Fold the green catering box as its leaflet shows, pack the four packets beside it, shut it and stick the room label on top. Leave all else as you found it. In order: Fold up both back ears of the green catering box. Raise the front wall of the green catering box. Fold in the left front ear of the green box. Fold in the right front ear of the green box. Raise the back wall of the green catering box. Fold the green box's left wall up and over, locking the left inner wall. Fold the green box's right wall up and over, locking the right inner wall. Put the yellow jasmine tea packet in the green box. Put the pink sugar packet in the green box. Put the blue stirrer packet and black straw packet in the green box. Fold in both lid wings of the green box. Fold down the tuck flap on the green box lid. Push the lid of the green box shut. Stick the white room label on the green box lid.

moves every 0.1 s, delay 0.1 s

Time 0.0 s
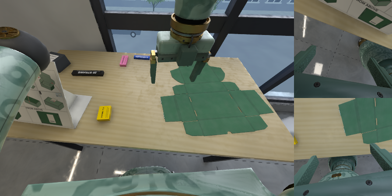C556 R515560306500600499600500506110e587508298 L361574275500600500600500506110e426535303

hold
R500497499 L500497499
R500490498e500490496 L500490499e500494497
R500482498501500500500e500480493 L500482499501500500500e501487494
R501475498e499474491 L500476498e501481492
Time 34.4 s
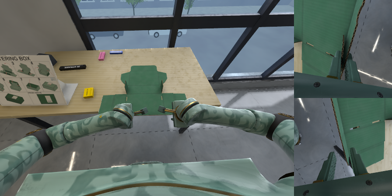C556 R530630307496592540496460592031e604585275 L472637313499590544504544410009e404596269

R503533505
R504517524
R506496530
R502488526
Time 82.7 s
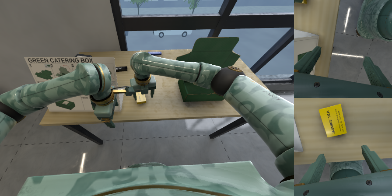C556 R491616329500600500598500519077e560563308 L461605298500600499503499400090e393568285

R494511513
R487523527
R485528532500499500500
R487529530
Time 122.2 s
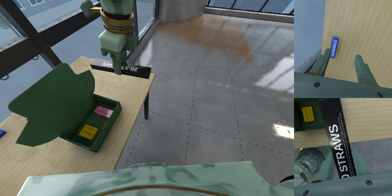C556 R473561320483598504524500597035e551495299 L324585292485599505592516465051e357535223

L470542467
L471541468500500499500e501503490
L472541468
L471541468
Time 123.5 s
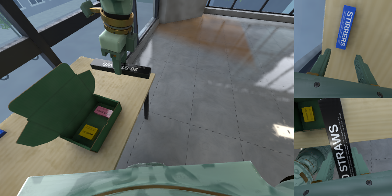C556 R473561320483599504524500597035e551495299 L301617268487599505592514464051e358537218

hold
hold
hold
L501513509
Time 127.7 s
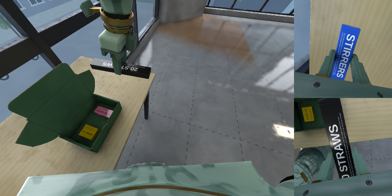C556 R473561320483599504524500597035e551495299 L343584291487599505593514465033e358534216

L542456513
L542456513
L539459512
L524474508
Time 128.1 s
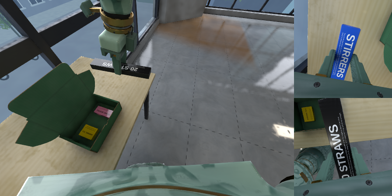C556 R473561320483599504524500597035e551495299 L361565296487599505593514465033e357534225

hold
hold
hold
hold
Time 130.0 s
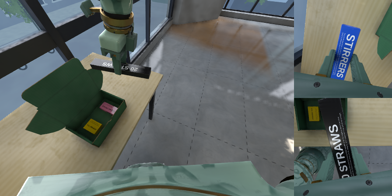C556 R473561320483599504524500597035e552495298 L365561297487599504593514465033e357535233

B502478561
B502476567
B503473572
L501499499 B503471576
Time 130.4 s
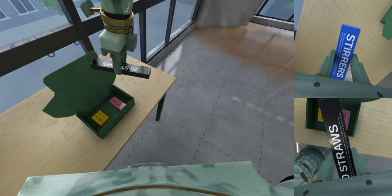C556 R473561320483599504524500597035e552495298 L365561297487599504593514465033e356535234

B503471579
B503471580
B504470581
B504470582
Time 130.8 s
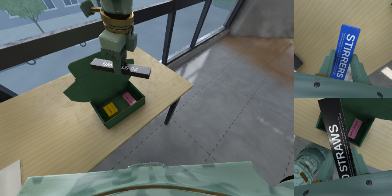C556 R473561320483599504524500597035e552495297 L365561297487599505593514465033e356535235

B503470581
B503470579
B503472576
B503473573
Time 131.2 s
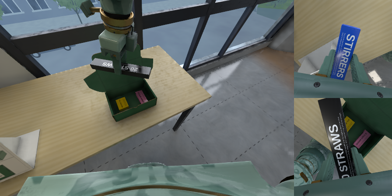C555 R473561320483599504524500597035e552495298 L365561297487599505593514465033e356535235

B502475568
B502477563
B502479557
B502481550
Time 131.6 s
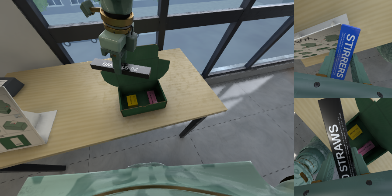C556 R473561320483599504524500597035e552495298 L365561297487599505593514465033e356535234

B501484543
B501487535
B500490527
B500493518
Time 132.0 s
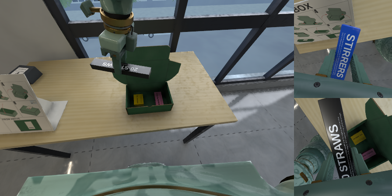C556 R473561320483599504524500597035e552495299 L365561297487599505593514465033e357535232

B500497510
hold
hold
hold
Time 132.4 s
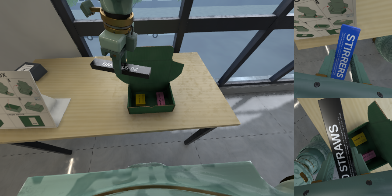C556 R473561320483599504524500597035e551495299 L365561297487599504593514465033e357535231

hold
R522510503500498500500 L525508506500498499500
R544522507500496500500 L548517514500496499500
R554526509500495500500 L559520517499495499500
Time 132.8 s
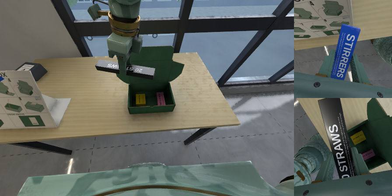C555 R479564321483599504522499598035e555496300 L372563300488599504594513467033e358535233

R553526509500495500500 L559520517499495498500
R551525507499495500500e545517499 L556520515500495498500
R551525507500495499500 L556520515500495498500
R552525508500495499500 L557520516500495498500
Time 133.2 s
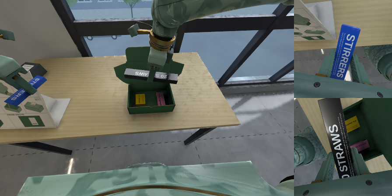C556 R502575325482598503514500599035e576503301 L397573307489599502596511474033e360539249

R552526509500495499500 L557520517500495498500
R552526508500495500500 L557520516501495497500
R551525507500495500500 L557520516501495497500
R551525508500495499500 L557520516500495498500e534514543
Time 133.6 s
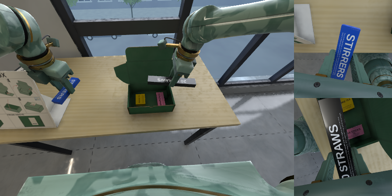C556 R524586329482598501506500600035e595514297 L422582314492600501598508482033e369543268

R552525508500495499500 L557520516500495498500e538517540
R552525508500495499500 L557521516501495498500e540518536
R552525508500495499500 L557521516501495498500e542517532
R551526507499495499500 L557521516500495497500e545517528
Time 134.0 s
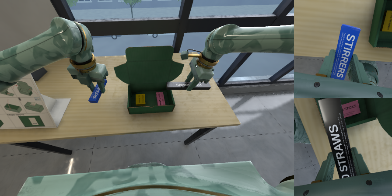C556 R546598333482598500498500600035e609524289 L447591321494600500599506489033e385550286

R548524507500496500500 L556520517501495497500e547517524
R530514504500497500500 L556520517501495498500e549517520
R510504501 L557520517501495498500e552517516
L556520517501495497500e553517512
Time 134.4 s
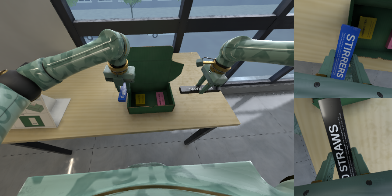C556 R563606335482598498493500600035e617531282 L471600328496600499600504497033e406557297

L556521517501495497500e555517508
L556521517501495498500e557514504
L553519515501496498500e555510499
L532511510501497498500
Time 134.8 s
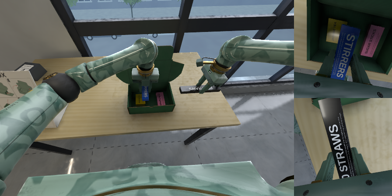C556 R563606335482598498493500600035e617531282 L496609335499600499600501505033e431563301

L510503504
hold
hold
hold
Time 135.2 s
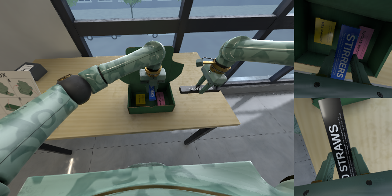C556 R563606335482598498493500600035e617531283 L502611337500600499600500507033e440564301

hold
L499500500
R499499499 L498500500
hold
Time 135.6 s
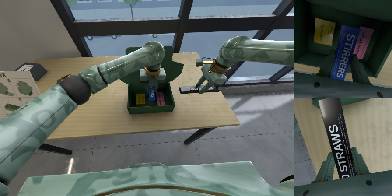C556 R562606335482598498493500600035e617531283 L501611337500600500600500507033e440564301

R500499499
hold
hold
L500514504
L501529507
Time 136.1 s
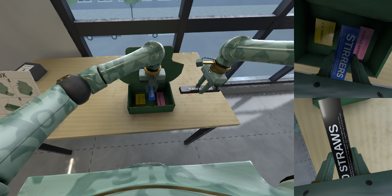C556 R562606335482598498493500600035e617531283 L501612337500600500600500507033e439564301

L502535506500501500500
L501535504
L500536502
L500535501
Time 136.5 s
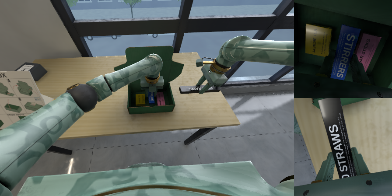C556 R562606335482598498493500600035e617531283 L501627340500600499600500506033e443571297

L500528501
L500518500
L500508500
L500503499501500500509
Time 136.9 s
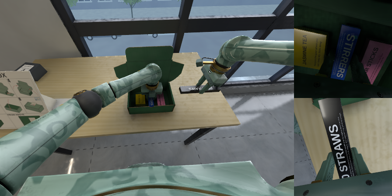C556 R562606335482598498493500600035e617531283 L501638340500600499600500506033e446575295

hold
hold
L500499500
hold
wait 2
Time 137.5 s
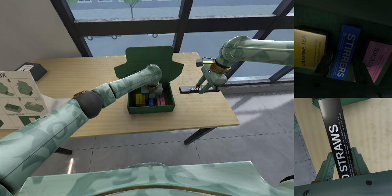C556 R562606335482598498493500600035e617531283 L501639340500600500600500506042e446576294

L500476498
R496499499 L500453496
R474500494 L499444493
R451502488 L497445489500502500500
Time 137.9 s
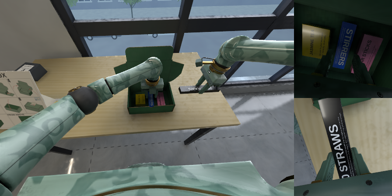C556 R560606335482598499493500600035e616531283 L501626339500600501600500506042e443573296

R441503482501500500500e476493524 L485450481501515500500
R440503478e472492525 L472455474503529500500
R440502479e466493527 L465456476504535500500
R440502484 L464454484504536500500
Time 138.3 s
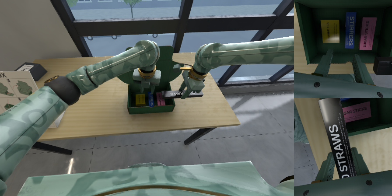C556 R536607327483599499493500600035e606528293 L494605331502600505597499478042e431565300

R440503495 L464452496503536499500
R441503507 L463453505503537499500e468484497
R444503520 L463456516503537498500e474486496
R452502529 L463460525502537498497e477484496
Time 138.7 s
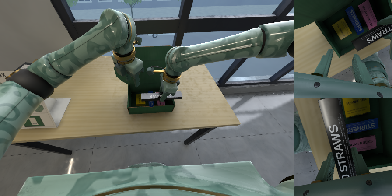C556 R510609327483599499493500600035e586527305 L478584330508599508572500430042e414557300

R471501521500501501500 L463467534502535497500e484483498
L465475541501534497500e492484500
L467484547501532497500e503485504
L470491547501528497500e511487506
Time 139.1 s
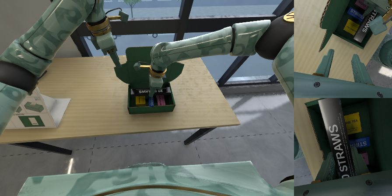C556 R500609333483599498494501600035e573530310 L463572346518598504527499404039e407551299

L481497530501517498500e510492505
R500499500
L500499500
hold
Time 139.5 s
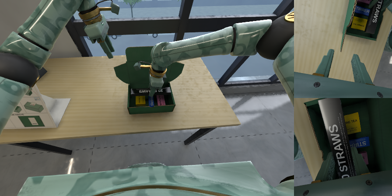C556 R500609333483598499494500600035e573530310 L456570357521598500506499400039e410546301

L500500500501500500500
hold
R500500500
hold
R500500500
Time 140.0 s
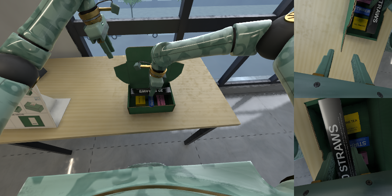C556 R500609334483598499494500600035e573530310 L456570357521598501506500400039e410547301

hold
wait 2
R500517503
R500535507500499500500
R500542506
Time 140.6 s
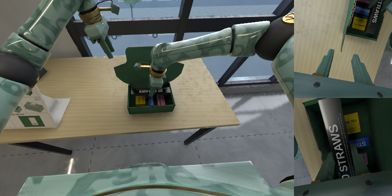C556 R500612334483598499494500600035e572532310 L456570357521598501506500400039e410547301

R500540504
R500530502501500500500
R500519500e495509500
R500509499
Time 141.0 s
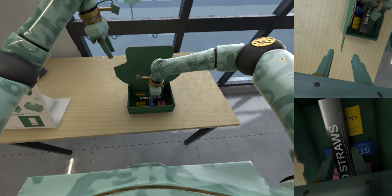C556 R500629337483598498493501600035e569544311 L456570357521598501506500400039e410547300

R500503499500500500509
hold
hold
hold
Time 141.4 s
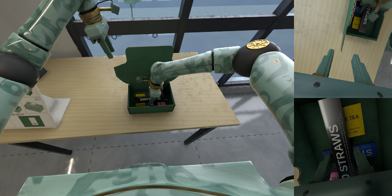C556 R500631337483598498493500600044e568545311 L456570357521598501506500400039e410547301

hold
hold
R500498499
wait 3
R500497500e504506498 L500496499e496489499
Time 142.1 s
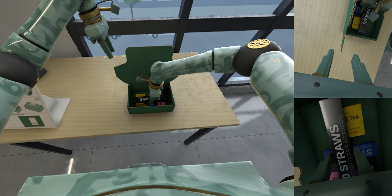C556 R500631336483598498493500600044e568544311 L456570357521598501506500400039e410547301

R500490500501500500500e509512493 L500489498e491471496
R501483499e509512489 L500482498e492460494
R501481499e506510488 L500480498e497462494
R501487499e503512489 L500486499500500500500e499473495
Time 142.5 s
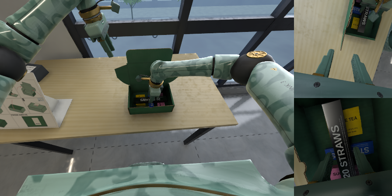C556 R499630338482598499493500600044e571553310 L456570358521598502506500400039e407541301

Re502515492 L499496501e500486498
hold
hold
hold
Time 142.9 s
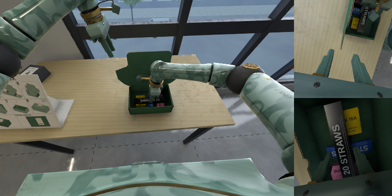C556 R500631339482598499493500600044e572560307 L456571360521598501506500400039e407537301

R500499499
R500496499 L500502499
R500478494499501500500 L500516499
R502458489 L501531499
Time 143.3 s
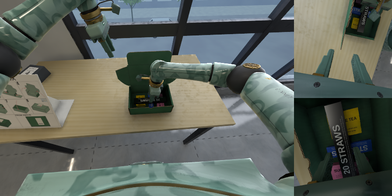C556 R500630339482598499493500600044e572560308 L456572360521598502506500400039e407537301

R515451482 L500538498
R529453477 L500536498
R535451482500500501500 L501522499
R534448492 L501507499
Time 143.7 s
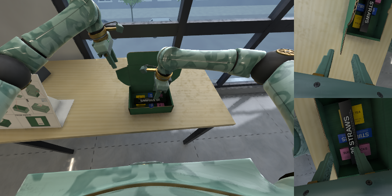C556 R508610331482598499494500600044e583549307 L456587359521598501506500400039e406546300

R533447503
R533448513499500500497
R533455524
R533464535499500501500
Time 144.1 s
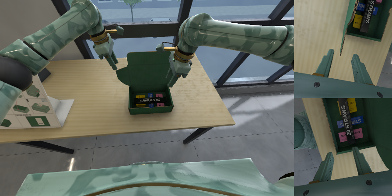C556 R522588334481598499494500600041e596536302 L456588359521598502506500400039e406548299

R532480545
R529496550499500500497
R526512552
R522522549501500500497
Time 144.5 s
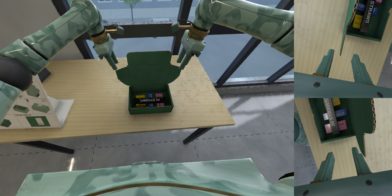C556 R535581354479598497494502600038e596533301 L456588359521598502506500400039e405548299

R513517530
hold
hold
R500499499
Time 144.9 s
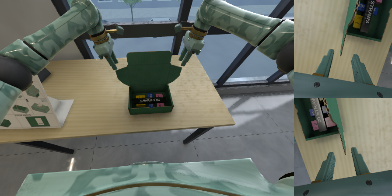C556 R540586365479598498493501600035e590537305 L456588359521598502506500400039e406548299

R499503500 L501503499
R496520497503500500500 L505520497502499500500
R492535494505500500500 L508534495505499500500
R494530495504500500500 L506529496504500500500
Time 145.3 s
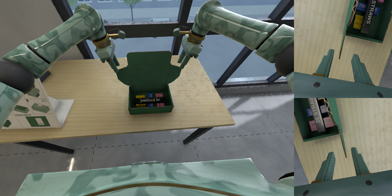C556 R539593364479598501494498600035e591539304 L457594358521598504507502400039e405550299

R496515498 L503515499
L501505500
hold
hold
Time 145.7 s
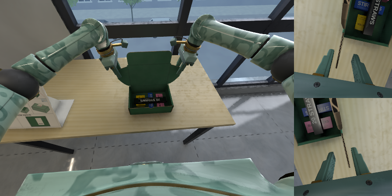C556 R537599363479598503494495600035e592544303 L459600358521598506507505400039e405556297

R500500500500500500465 L500499499500500500462
R500500500
hold
hold
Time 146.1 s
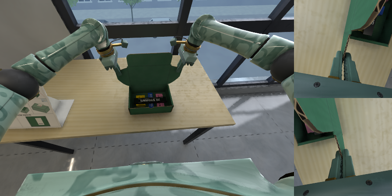C556 R537599363479598503494496600002e592544303 L459600358521598506507505400002e405556297

hold
hold
R500499497498514500500 L501500497498487500500
R499499494495527501500 L502500495496473499500
R497499491497534501500 L504500491497466499500
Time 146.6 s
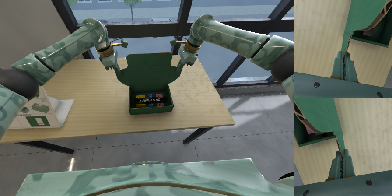C556 R537599363479598504502497600002e593544303 L459600358520598506514503401002e404555297

R496499488499536500500 L506500489499464500500
R493498487500537500500e508487496 L508500488500463500500
R492498488500537500500 L509499488499463500500
R490498489500536501500 L510499490499463500500
